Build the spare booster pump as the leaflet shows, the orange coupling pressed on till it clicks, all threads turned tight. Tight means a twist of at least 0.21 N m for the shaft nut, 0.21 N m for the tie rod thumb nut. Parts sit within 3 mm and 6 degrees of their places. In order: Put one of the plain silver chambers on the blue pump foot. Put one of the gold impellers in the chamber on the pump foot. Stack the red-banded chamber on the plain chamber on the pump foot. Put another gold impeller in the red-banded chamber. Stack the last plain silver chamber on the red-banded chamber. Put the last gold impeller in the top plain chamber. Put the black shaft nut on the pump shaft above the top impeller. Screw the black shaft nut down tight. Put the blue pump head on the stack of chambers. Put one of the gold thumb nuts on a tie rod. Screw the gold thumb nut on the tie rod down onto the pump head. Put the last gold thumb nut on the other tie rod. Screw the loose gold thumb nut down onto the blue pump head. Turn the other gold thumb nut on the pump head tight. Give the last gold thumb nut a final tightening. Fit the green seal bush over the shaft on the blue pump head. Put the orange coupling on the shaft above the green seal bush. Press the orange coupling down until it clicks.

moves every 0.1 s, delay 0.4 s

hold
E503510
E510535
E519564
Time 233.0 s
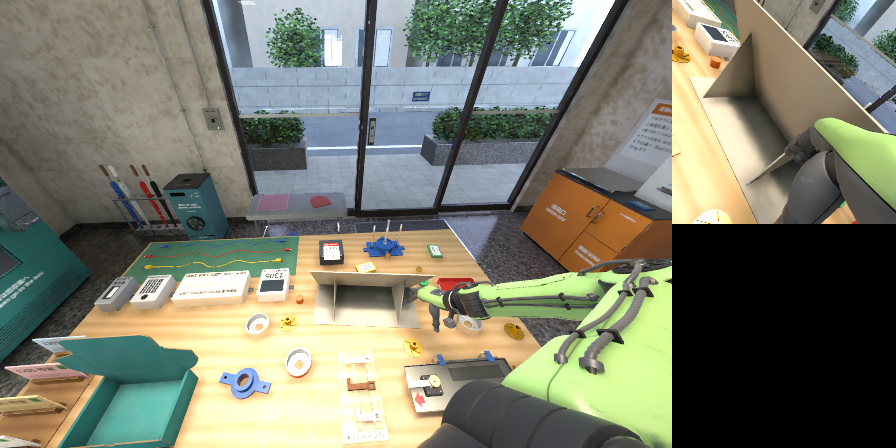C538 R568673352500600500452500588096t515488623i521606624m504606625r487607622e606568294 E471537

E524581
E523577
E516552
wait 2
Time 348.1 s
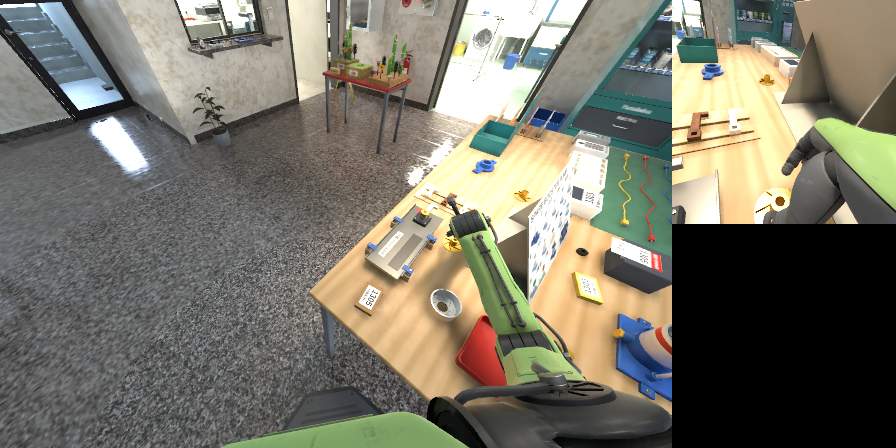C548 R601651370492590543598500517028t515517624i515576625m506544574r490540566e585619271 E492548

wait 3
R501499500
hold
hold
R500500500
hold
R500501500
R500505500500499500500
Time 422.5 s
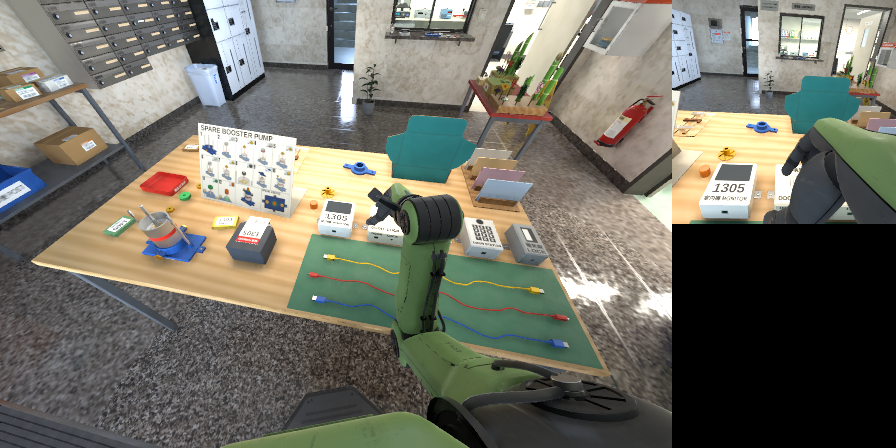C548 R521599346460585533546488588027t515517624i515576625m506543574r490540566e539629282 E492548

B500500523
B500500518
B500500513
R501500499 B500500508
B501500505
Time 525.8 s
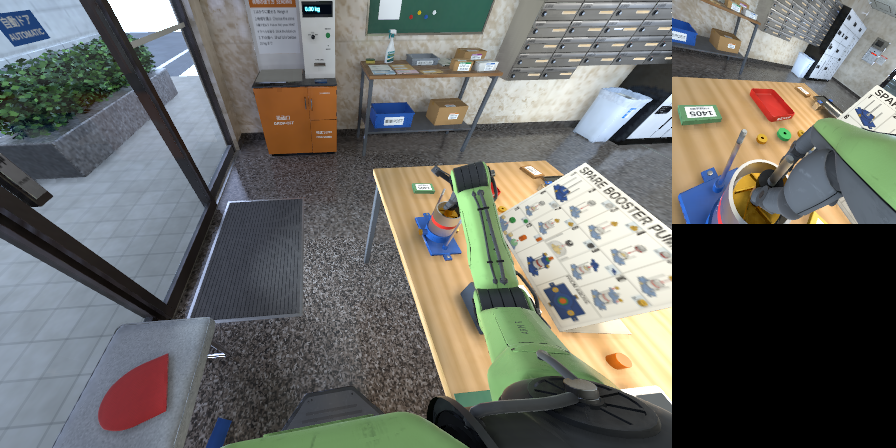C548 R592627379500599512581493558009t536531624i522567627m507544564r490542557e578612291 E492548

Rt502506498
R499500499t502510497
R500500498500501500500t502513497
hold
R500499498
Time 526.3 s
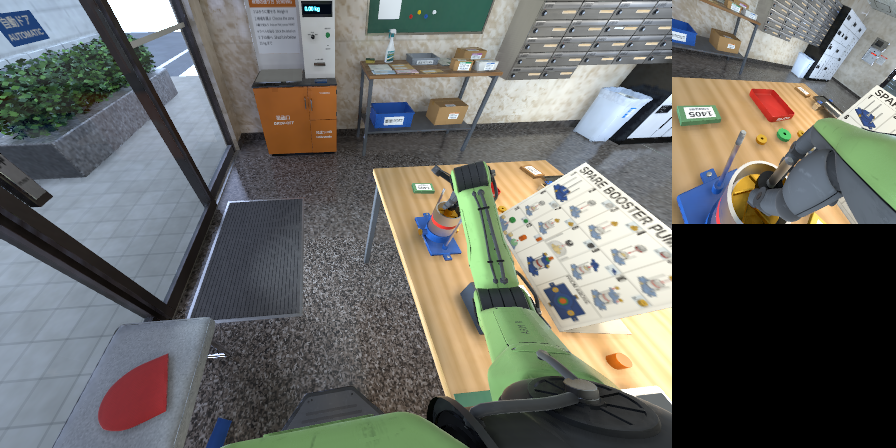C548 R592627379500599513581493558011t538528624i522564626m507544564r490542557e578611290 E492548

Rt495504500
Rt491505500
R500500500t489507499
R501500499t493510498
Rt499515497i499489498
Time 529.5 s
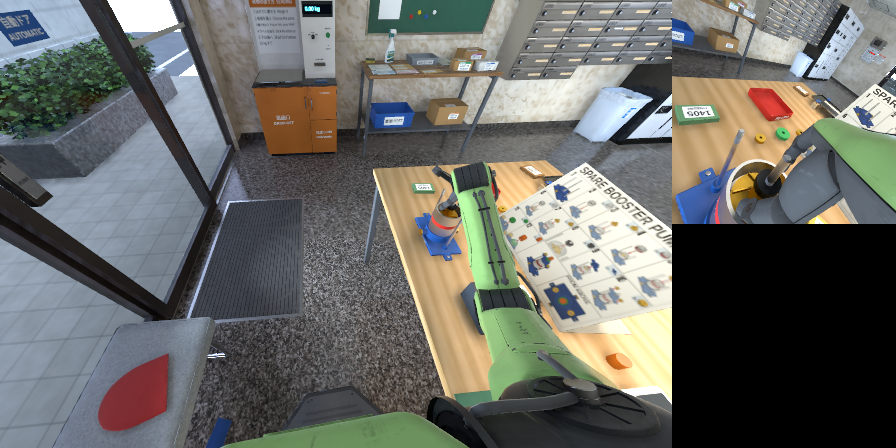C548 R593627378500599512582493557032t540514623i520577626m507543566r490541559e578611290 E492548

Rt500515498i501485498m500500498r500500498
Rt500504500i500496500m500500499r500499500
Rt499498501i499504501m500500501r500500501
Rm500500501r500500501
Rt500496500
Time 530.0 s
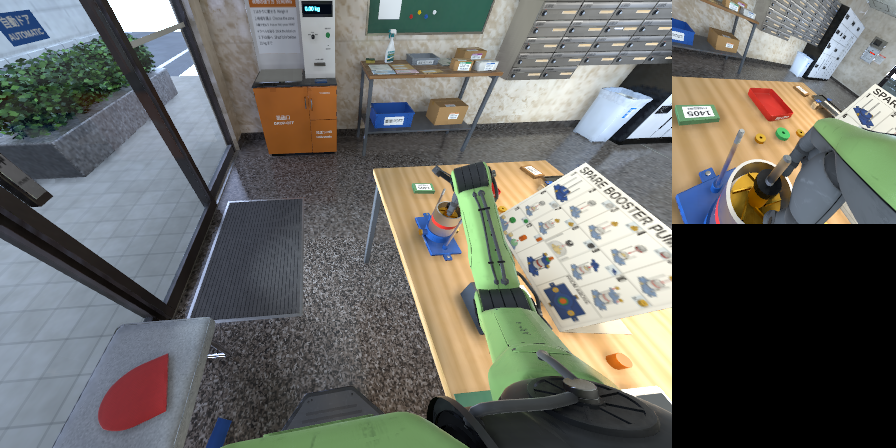C548 R593627378500599512582493557021t516521624i516571625m506544574r490541566e578611290 E492548

hold
hold
R500498500
R500488500500501500500
R498476500
R491466497501501501500
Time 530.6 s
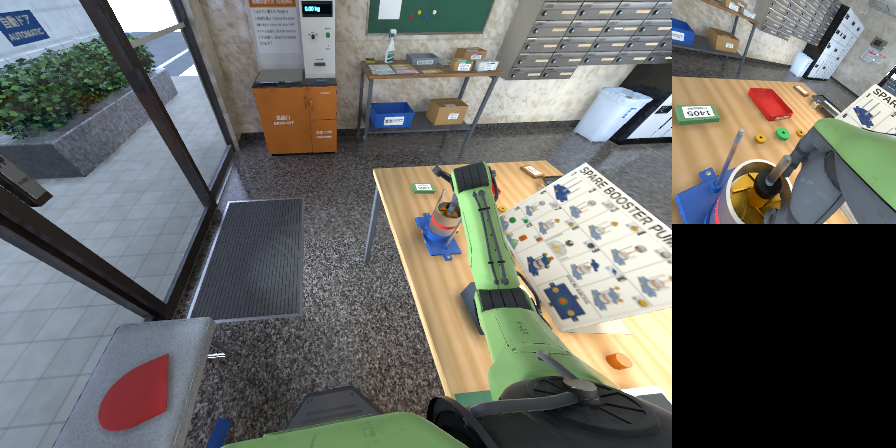C548 R593627378500599512582493557025t515519624i515574626m506544574r490540566e578611290 E492548

R481460495502501502500
R469465492504499504500
R460472489505497505500
R456478488505496506500
R454480488505494506500
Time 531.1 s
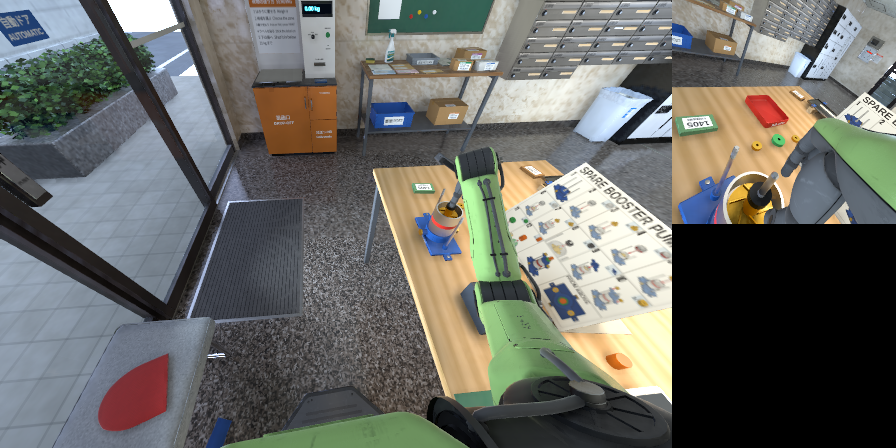C548 R588613377498599514583493556025t515519624i515574626m506544574r490540566e577608295 E492548

R453481488508491504500
R453481488510489503500
R453481487511488504500
R453481488511489505500
R454482489510489506500
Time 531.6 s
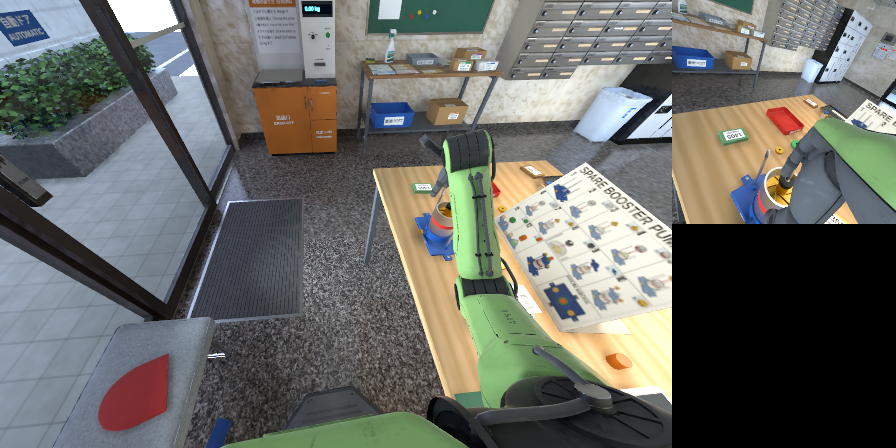C548 R565600371488596525577493563025t515519624i515574626m506544574r490540566e568611297 E492548

R457484489509490506500
R467487491507492506500
R477491494504495504500
R487495498502497503500
hold
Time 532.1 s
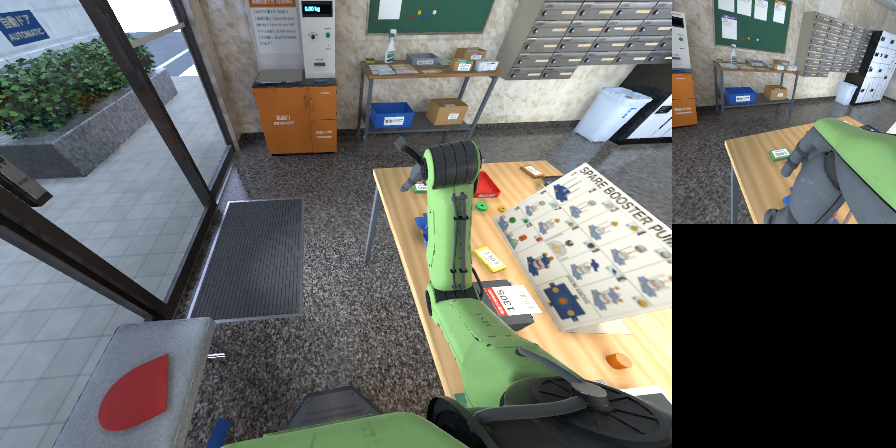C548 R540589365472588540564486576025t515519624i515574626m506544574r490540566e554617297 E492548

R499500500
hold
hold
hold
B499500495
B498500482
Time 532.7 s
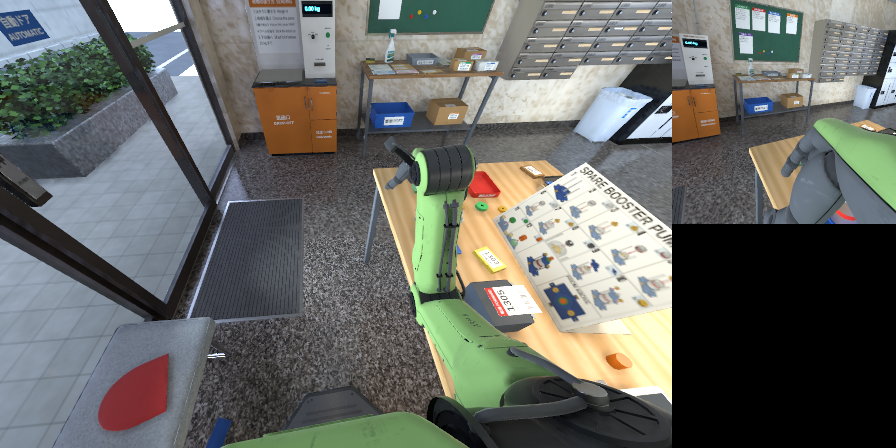C548 R533587363467584542561485578025t515519624i515574626m506544574r490540566e549617297 E492548

R501500499 B496500465
R502500499500500500500 B494500450
B493500440
R501499499500500500500 B493500436
B494500439
B494500449
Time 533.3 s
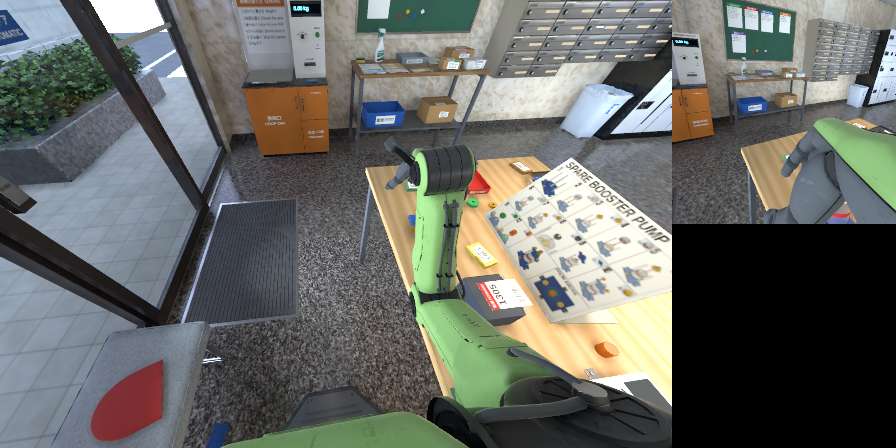C549 R534587363467585542561485578025t515519624i515574626m506544574r490540566e551617295 E492548

B496500463
R499500500 B498500481
B501500492
R498501502 B507500490
B515500479
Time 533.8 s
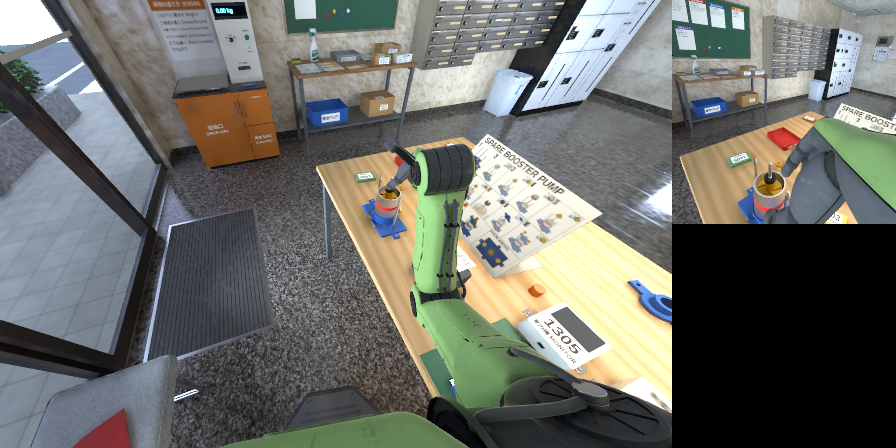C548 R534587363467585542561485578025t515519624i515574626m506544574r490540566e550617297 E492548

R501501501 B522500466
B528499455
B534498445
B539498439
R501500501 B543498434
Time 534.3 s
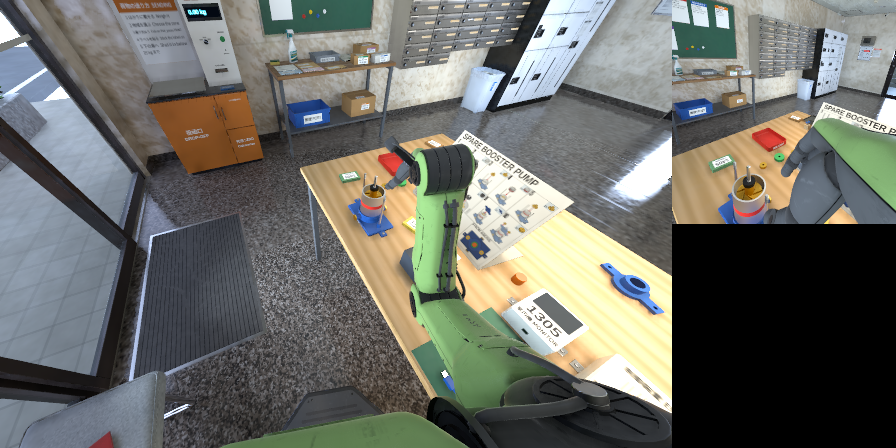C548 R534587363467585542561485578025t515519624i515574626m506544574r490540566e550617298 E492548

B546497427
B547497423
B548496423
B548496424
B547497426
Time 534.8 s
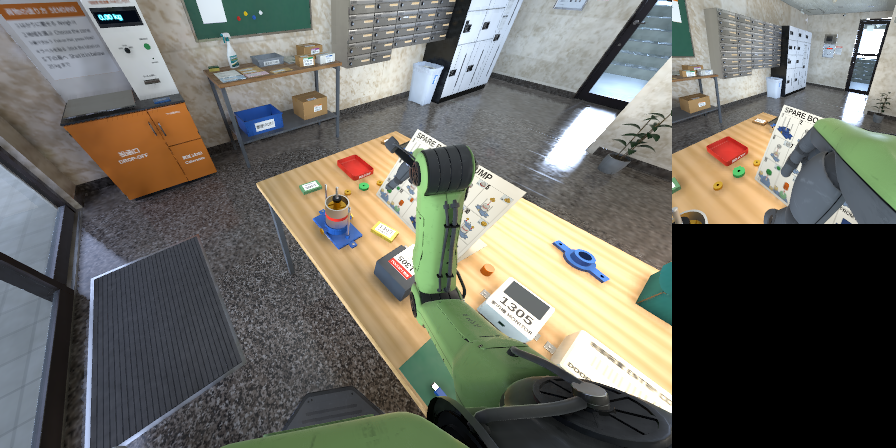C548 R534587363467585542561485578025t515519624i515574626m506544574r490540566e552617298 E492548

B544497432
B541497435
B536498443
B530498453
B524498462
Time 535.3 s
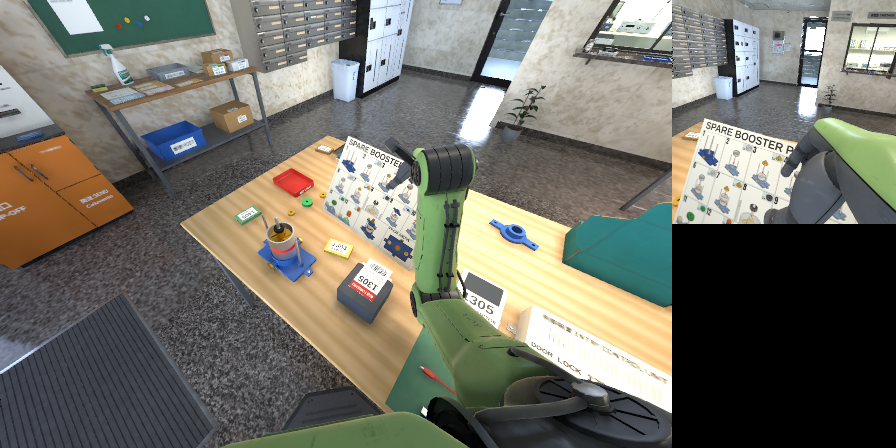C549 R534587363467585542561485578025t515519624i515574626m506544574r490540566e551617298 E492548

B518499472
R499499499 B511499484
hold
hold
hold
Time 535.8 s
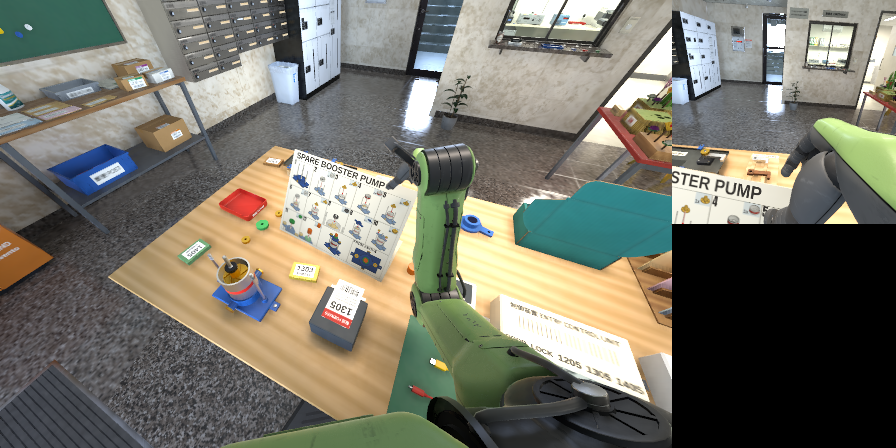C549 R534587363467585542561485578025t515519624i515574626m506544574r490540566e550617297 E492548

R500500499
hold
hold
hold
R501499500
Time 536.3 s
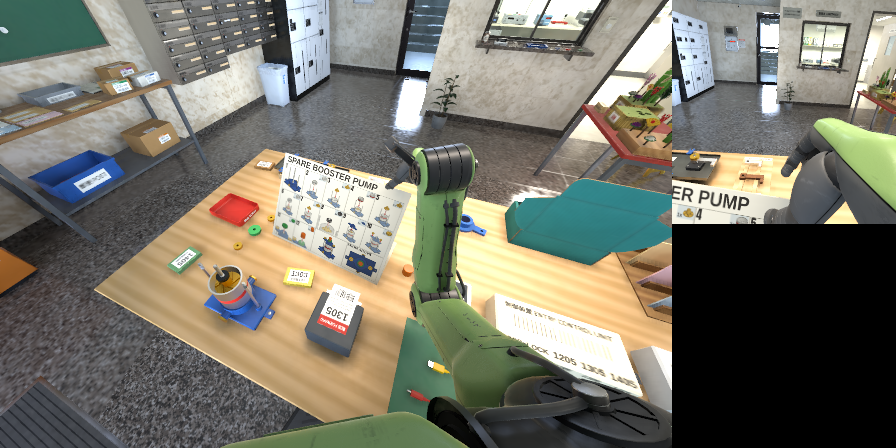C548 R534586363467585542561485578025t515519624i515574626m506544574r490540566e549617298 E492548

R511499504499504500500t500491500i500509499
R522500508499508500500t500483500i500517499
R534500512498513501500t500484500i500516500
R543499515498516501500
R548500517497517501500
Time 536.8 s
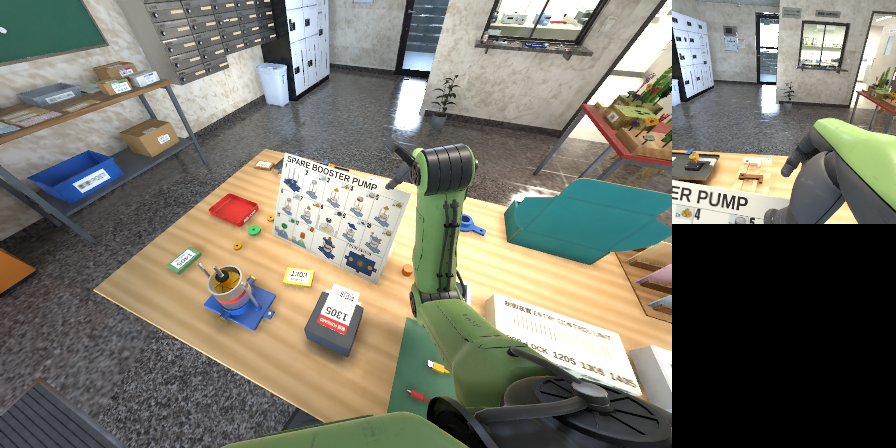C548 R534587363467585542561485578025t515519624i515575626m506544574r490540566e551617298 E492548

R549504517497517501500
R549508517498516501500
R549511517498515501500
R548515516498514501500
R546519516498513501500
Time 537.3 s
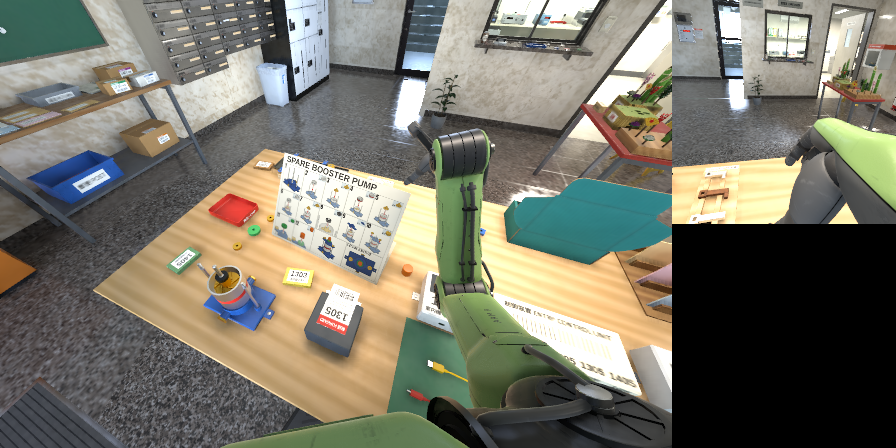C548 R556587371477586545580490559052t515501624i515592626m506544574r490540566e566610299 E492548

R544524515498512501500
R542528514498511501500
R540531513499509501500
R538534513499508501500
R537536512499507501500
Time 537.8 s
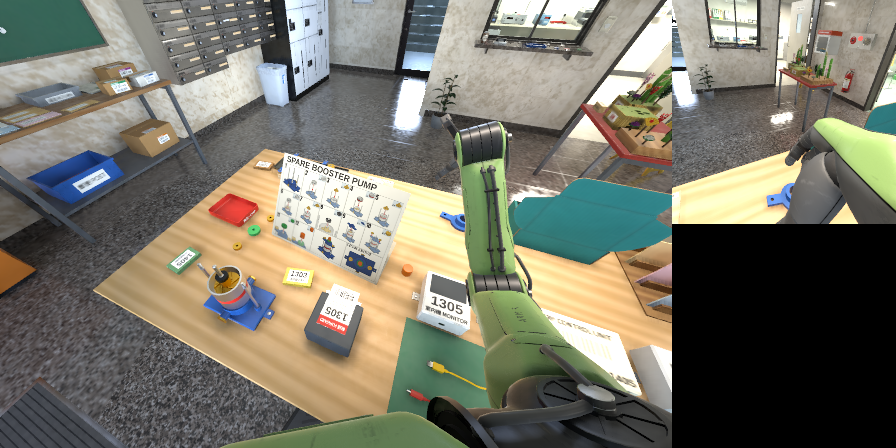C548 R582595381488588546593494536052t515501624i515592626m506544574r490540566e577606297 E492548

R536537512499506501500
R535538512499504501500
R532539511499503501500
R527543509499501501500
R521547507500499500500
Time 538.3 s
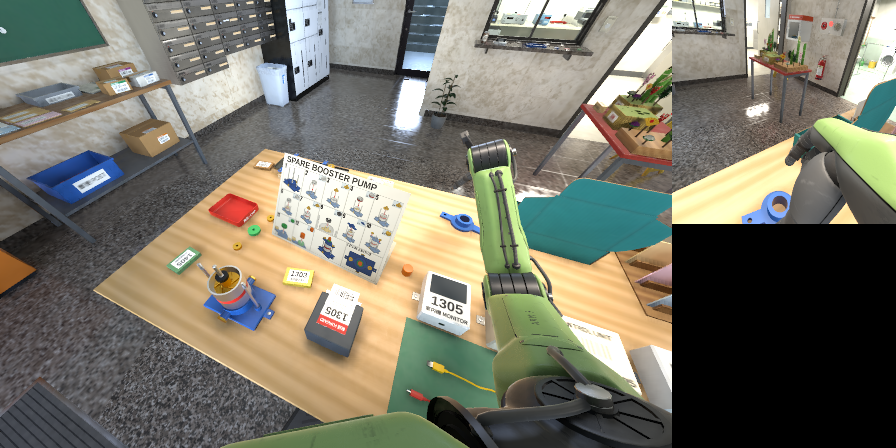C548 R603613389493589545598498521052t515501624i515592626m506544574r490540566e582604295 E492548

R512548504500497500500
R505547501500495500500
R501538500500496500500
R500526499500497500500
R500512500
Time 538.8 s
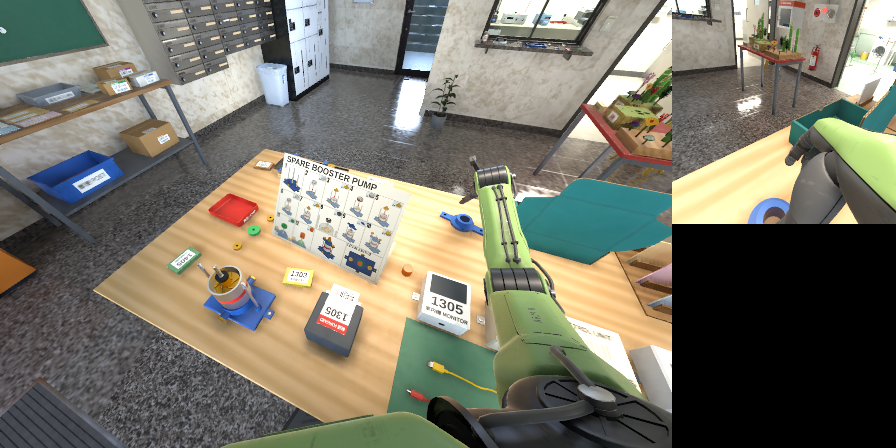C548 R618637394492590543598500518052t515501624i515592626m506544574r490540566e581603296 E492548

hold
R499500500
hold
hold
hold
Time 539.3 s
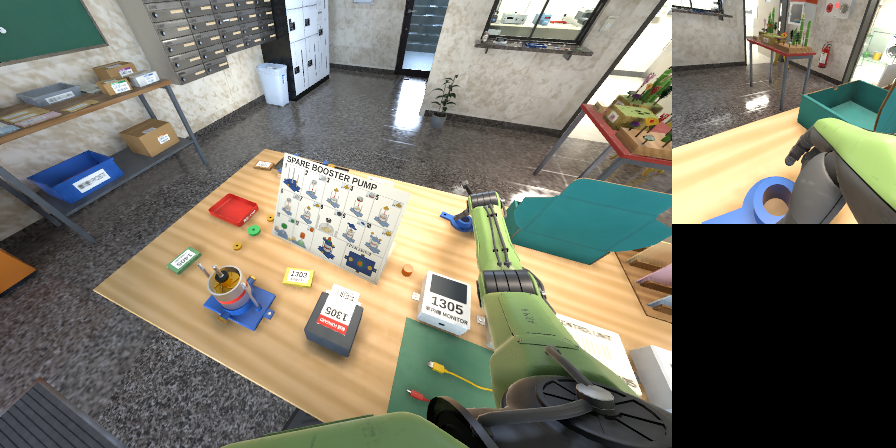C548 R619652394489590542597500524052t515501624i515592626m506544574r490540566e579605296 E492548

hold
R499499500
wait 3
R500505499500499500500
R500510499
R500512499500498500500
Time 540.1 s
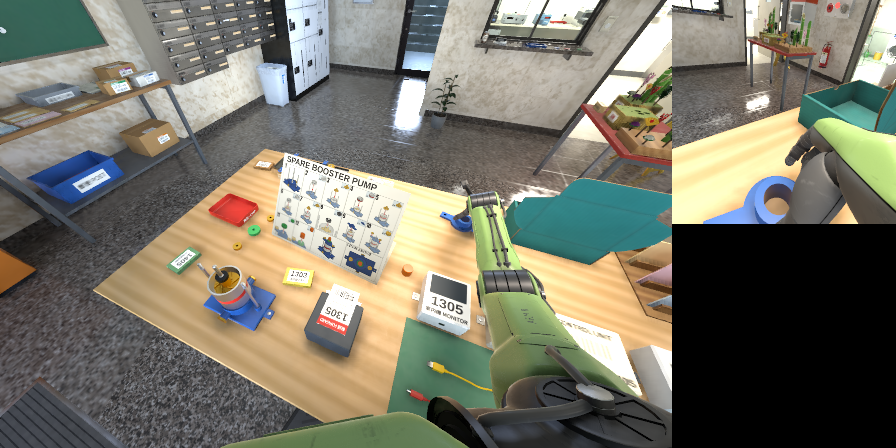C548 R619652394489590542597500524052t515501624i515592626m506544574r490540566e579605296 E492548

R500510500
R500506500
hold
hold
Rt500506500i500497500
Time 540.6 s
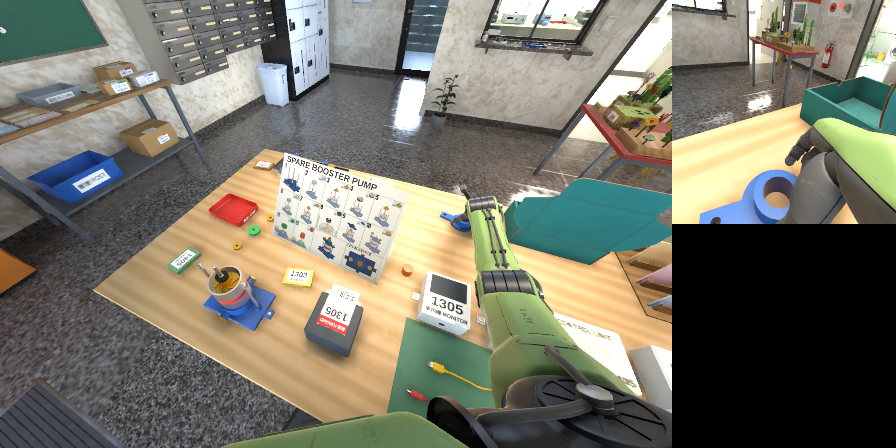C548 R619657394489590542597500526052t515501624i515592626m506544574r490540566e578605296 E492548

Ri500496500
Rt500506500i500496500
Rt500505500i500496500
Rt500505500i500496500
Rt500505500i500496500
Rt500505500i500496500
Ri500496500
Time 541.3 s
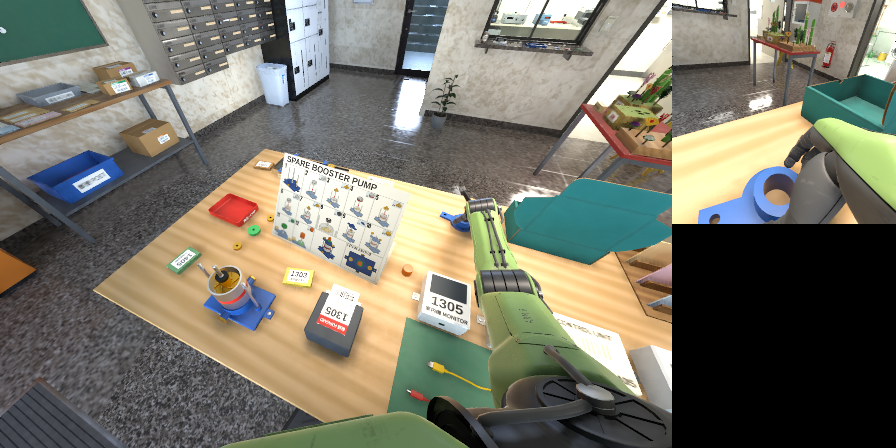C548 R619657394488590542597500526043t515508624i515588626m506544574r490540566e578605296 E492548

Rt500498500i500496500
Rt500498500i500496500
Ri500495500
Ri500495500
Rt500506500
Rt501514499i501488498m500500497r500500497
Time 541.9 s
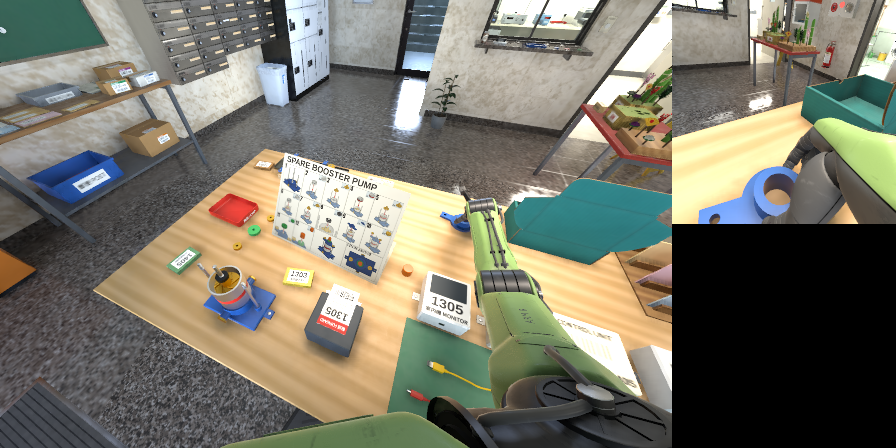C548 R619657394488590542597500526036t515511624i515579626m506544574r490540566e578605296 E492548

Rt501522497i502480496
Rt501522497i502479496m500500497r500500497
Rt501523496i502477495m500500497r500500497
Rm500500497r500500497
Rm500500497r500500497
Ri503477495m500500497r500500497
hold
R499498499m500500497r500501498
